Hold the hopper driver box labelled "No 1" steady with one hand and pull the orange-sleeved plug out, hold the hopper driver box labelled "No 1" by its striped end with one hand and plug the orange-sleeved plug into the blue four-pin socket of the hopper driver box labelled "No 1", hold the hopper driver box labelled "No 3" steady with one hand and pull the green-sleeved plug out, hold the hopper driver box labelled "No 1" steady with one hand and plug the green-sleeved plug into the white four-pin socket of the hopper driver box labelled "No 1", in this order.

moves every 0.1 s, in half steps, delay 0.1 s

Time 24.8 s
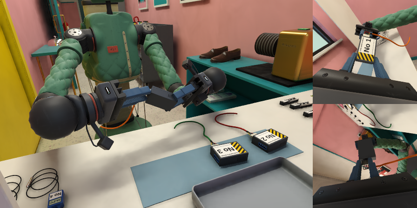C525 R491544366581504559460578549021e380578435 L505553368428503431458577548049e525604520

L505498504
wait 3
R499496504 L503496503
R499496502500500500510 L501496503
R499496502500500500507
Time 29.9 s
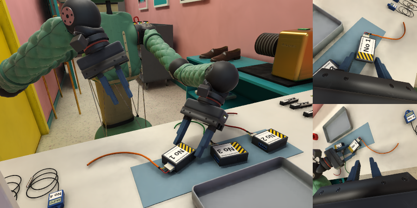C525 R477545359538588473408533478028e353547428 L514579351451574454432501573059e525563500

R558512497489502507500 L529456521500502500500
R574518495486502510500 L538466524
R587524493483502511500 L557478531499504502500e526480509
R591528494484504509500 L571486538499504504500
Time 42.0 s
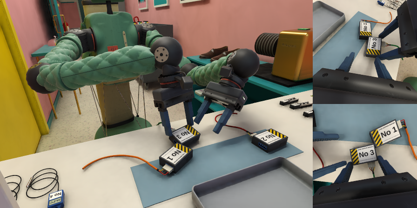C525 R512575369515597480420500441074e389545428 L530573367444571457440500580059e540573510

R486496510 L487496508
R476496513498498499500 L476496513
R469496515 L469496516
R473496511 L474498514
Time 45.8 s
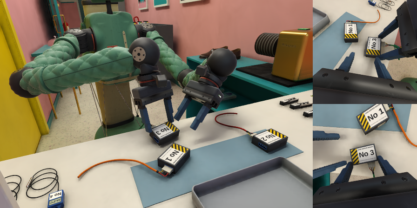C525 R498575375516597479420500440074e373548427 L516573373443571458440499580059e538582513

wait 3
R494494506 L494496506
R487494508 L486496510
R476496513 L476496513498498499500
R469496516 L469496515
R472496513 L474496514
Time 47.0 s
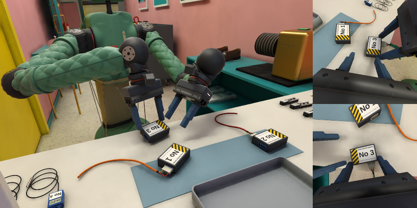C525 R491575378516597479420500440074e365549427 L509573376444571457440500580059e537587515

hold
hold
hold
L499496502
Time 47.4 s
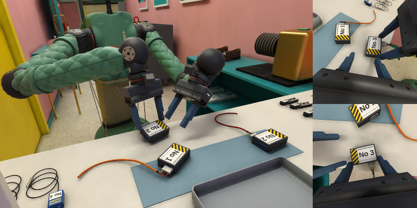C525 R491575378516597479420500440074e365549428 L508573376444571457440500580059e537587515

hold
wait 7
L501496503
hold
hold
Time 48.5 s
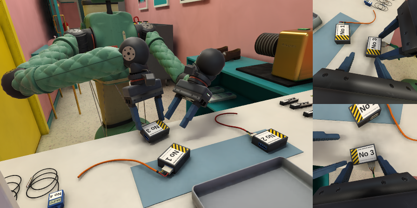C525 R491575378516597479420500440074e365549427 L508573376444571457440500580059e537587515

R496494505 L495494507
R488492509 L488490509
R480486514499500502500 L481486512
R475482517 L475482517
R479484516 L479486516
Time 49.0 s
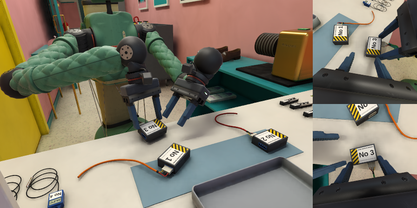C525 R488574379516597479420500440074e362548428 L506572378444571457440500580059e537587515

R486490510 L485488512
R494494506
hold
hold
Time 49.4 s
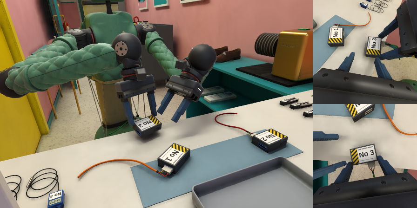C525 R485572381515597479420500440074e359548428 L503570380444571457440500580059e536589515

hold
hold
hold
hold
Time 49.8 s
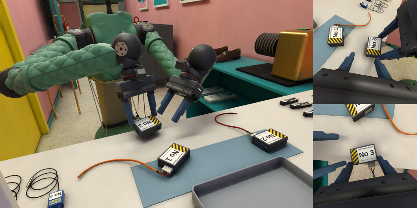C525 R485572381515597479420500440074e359548428 L503570380444571457440500580059e536589515

hold
R496492505 L496494505
R488490509 L488490509
R480486514 L478488513
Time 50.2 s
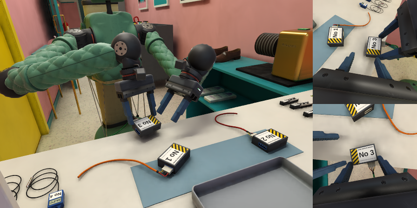C525 R484572381515597479420500440074e359548428 L502570380444571457440500580059e536589515

R475484517 L475486517
R478486513 L478486515
R486490510 L485488512
R495494507 L494494506
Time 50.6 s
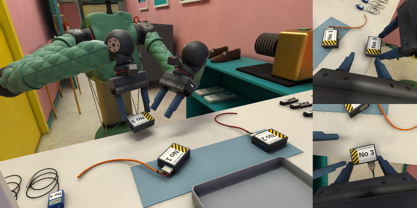C525 R480570384515597479420500440074e354547428 L497568383444571457440500580059e535590516

hold
hold
R499494502498500499500
hold
hold
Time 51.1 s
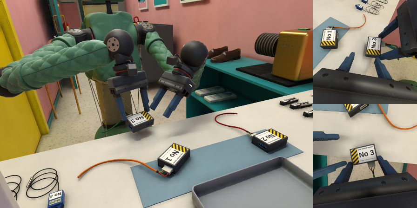C525 R479570384515597479420500440074e353547429 L497568383444571457440500580059e535591516

hold
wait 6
R496494505 L496494505e501494496
R490490509 L488490509
R480486514 L480486514
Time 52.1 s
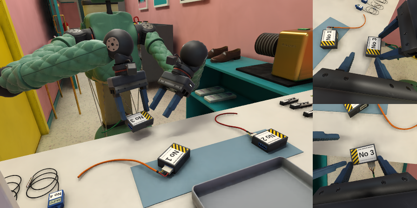C525 R479569384515596479420500440074e352547429 L496568383444571457440500580059e535590516

R473482516 L475484517
R478484515503500499500 L478486513500502500500
R486490510 L486490510
R494494506 L494494506
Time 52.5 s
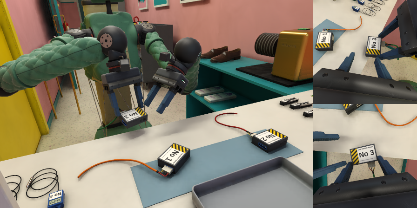C525 R474567387516596479420500440074e348546429 L491565385444571458440500580059e534591516

hold
R501496503
hold
L501496503
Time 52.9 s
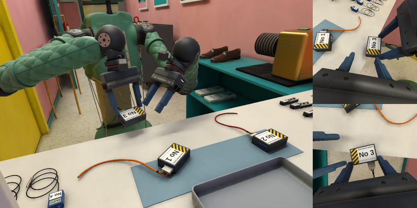C525 R473567387516597480420501440074e347546429 L491565386443571458440500580059e534591516

hold
L501496503
hold
hold
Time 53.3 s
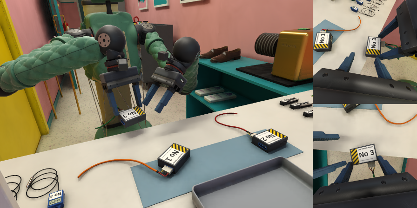C525 R473567387516597480420501440074e347546429 L491565386443571458440500580059e534591516

hold
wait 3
R494494504 L496494505
R488490509 L488492509
R480486514497500501500 L478486513
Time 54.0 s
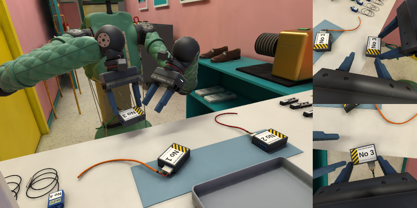C525 R473567387516597480420501440074e346546430 L490565386443571458440500580059e534591516

R475484517 L475484517497498501500
R480484514 L480486514
R486488510 L488490510
L494494506
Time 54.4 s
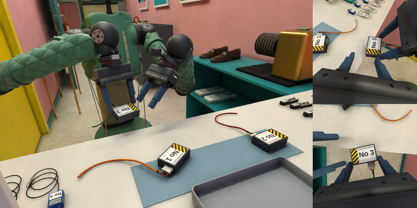C525 R468564390516596479420500440074e342545430 L485562389443570457440501580059e533593516

hold
hold
hold
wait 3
R496494505 L496494505
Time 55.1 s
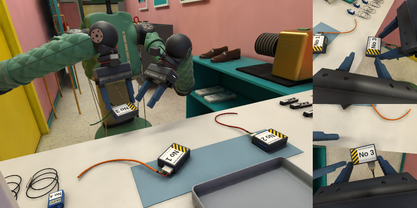C525 R467564390515596479420500440074e341545431 L485562389443570457440500580059e532593516

R488490509 L488492509
R480486514 L478488513503500499500
R473484516 L473484516
R476486515 L478486513
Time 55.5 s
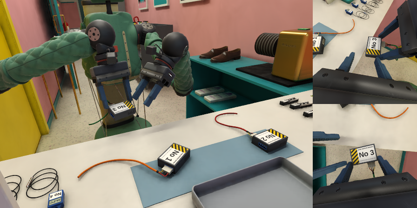C525 R464563392516596479420500440074e339545431 L481561391444571458440500580059e532593516

R486490510502500501500 L486490510
R496494505
R499494504
hold
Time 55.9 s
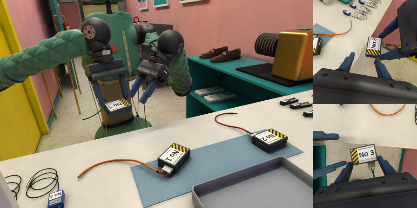C525 R461561393515597480420500440074e336544432 L479560392444571458440500580059e531593515

hold
R501496503
hold
hold
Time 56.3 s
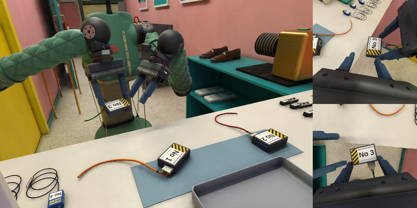C525 R461561393515597480420500440074e335544432 L479560392444571458440500580059e531593515

hold
hold
hold
hold
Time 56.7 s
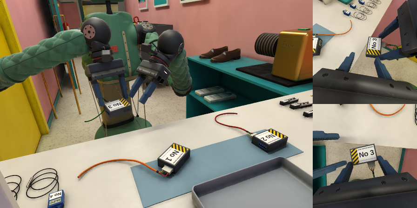C525 R461561393515597480420500440074e335544432 L479560392444571458440500580059e531593515

hold
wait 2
R496492505 L495494507
R488490509 L488490509
R480486514498500499500 L480486514
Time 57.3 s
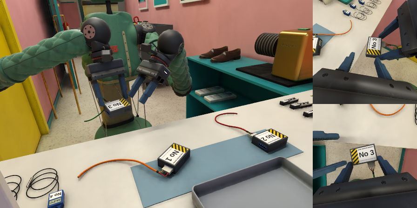C525 R461561393515597480420500440074e335544432 L478559392444571458440500580059e531594515

R475484517 L475484517
R480486514 L478486515
R488490510 L485490512
R494494506
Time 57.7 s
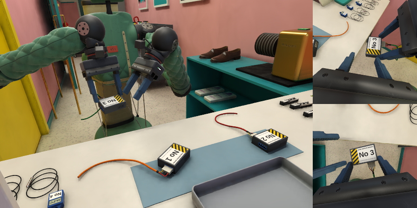C525 R456559396516596479420500440074e330543433 L474557395444571457440500580059e529594515

L499496504
R501496503
hold
L501496503
hold
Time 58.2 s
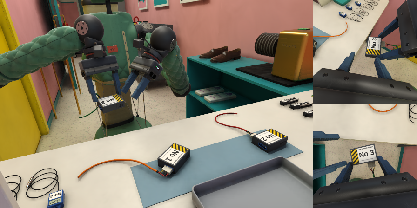C525 R455559396516597479420500440074e330543434 L473557395444571458440500580059e529594515

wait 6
R495492507 L498494506
R488490509 L490492509
R480486514 L480488514497502501500
R475484517 L473484516
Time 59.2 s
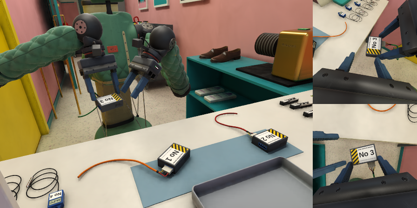C525 R454558397516596479420500440074e328543434 L472556396444571458440500580059e528595515

R478484515 L478486513
R486488510 L488490510e499494496
R495494507 L495494507
hold
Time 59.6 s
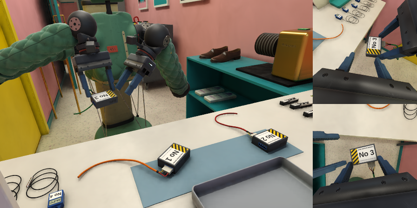C525 R450556400516596479420500440074e324542435 L468554398443570457440500580059e528595515

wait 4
L499496502
hold
hold
hold
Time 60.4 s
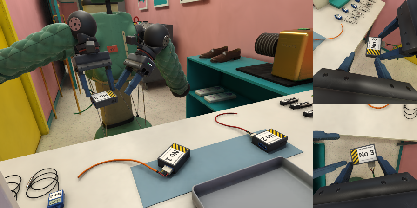C525 R450556400516597479420500440074e324542435 L467554398443570457440500580059e528595515

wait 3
R496492505 L495494507
R488490509 L490490509
R480486514 L480486514
R475484517 L475484517501498498500
R478484513 L478486515
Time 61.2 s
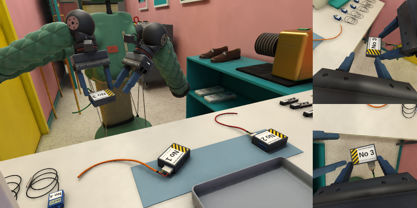C525 R448555401516596479420500440074e322541436 L466553399443570457440500580059e527595514

R488490510 L488488510500500500500
R494494506502500501500 L495494507
hold
hold
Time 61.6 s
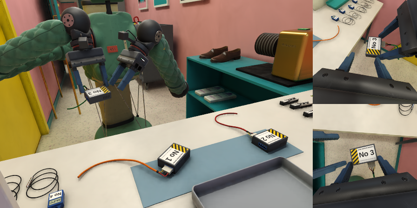C525 R444553403516597479420500440074e319541437 L461551402444571457440500580059e526595514

hold
hold
hold
hold
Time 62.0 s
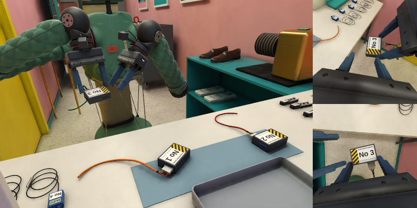C525 R443553403515597480420500440074e319541438 L461551402444571457440500580059e526595514

hold
L499496502
hold
hold
R496492505 L496494505
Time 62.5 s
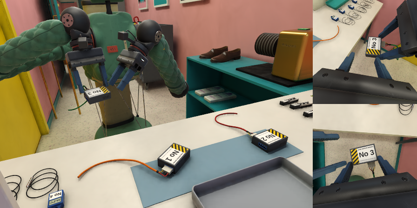C525 R444553403515597480420500440074e319541438 L461551402444571457440500580059e526595514

R488490509 L490490509
R480486514498500499500 L480486514
R475484517 L473484516
R478484515 L476486515
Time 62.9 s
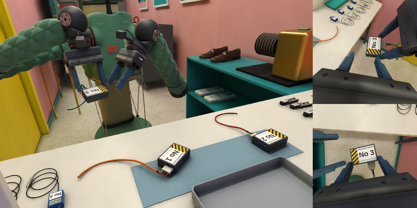C525 R441552404516597479420500440074e316540439 L459550403444571457440500580059e525595513

R486488510 L486490510
R495494507 L495494507
hold
hold
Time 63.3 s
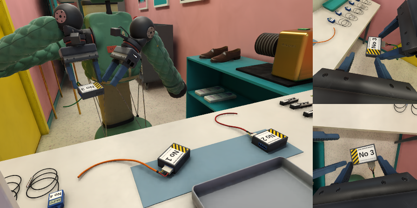C525 R438550406516596479420500440074e313539440 L455548405444571457440500580059e523595513

hold
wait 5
L501498503
hold
hold
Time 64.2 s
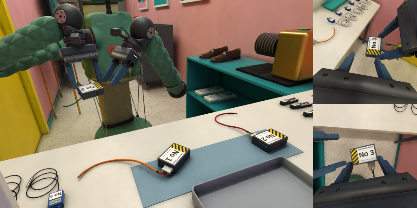C525 R438550406516597479420500440074e313539440 L455549405444571457440500580059e523595513

L501496503
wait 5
R496492505 L496494505
R488490509 L488490509
R480486514 L478486513
R475484517 L475484517
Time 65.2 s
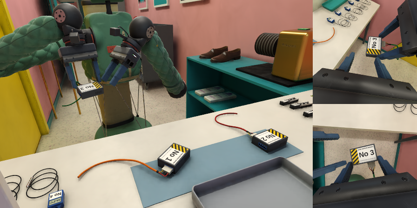C525 R436550407516597479420500440074e312539441 L454548405444571457440500580059e523595512

R476484513 L478486515
R486488510 L486490510
L494494504
hold
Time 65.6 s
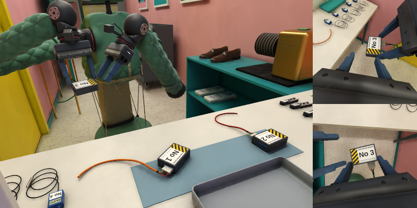C525 R432547409516596479420500440074e308538443 L450546408444571457440500580059e521594512

hold
hold
hold
hold
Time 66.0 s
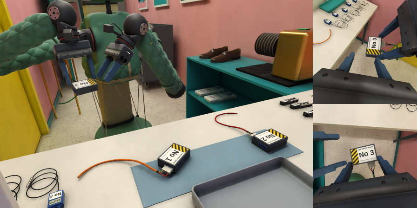C525 R432547409516597479420500440074e308538443 L449546408444571457440500580059e521594511

hold
hold
hold
hold
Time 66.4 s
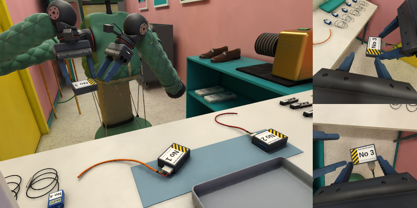C525 R432547409516597479420500440074e308538443 L449546408444571457440500580059e521594511

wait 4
R494494506 L494494506
R488490509 L488490509
R479486512 L478486513
R474482514 L473484516501500503500
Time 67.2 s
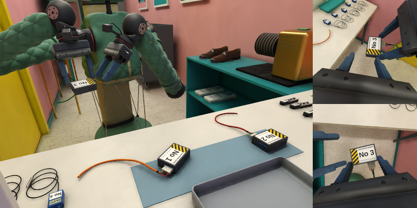C525 R430547410516596479420500440074e306538443 L448545408444571458440500580059e520594511

R476484513 L478486513
R486490510 L488490510500500500500
R495494507 L494494506
hold
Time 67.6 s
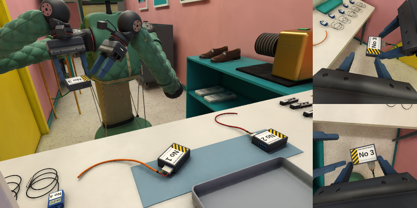C525 R426545412516596479420500440074e302536446 L444543411443571458440499580059e518594510

hold
hold
hold
hold
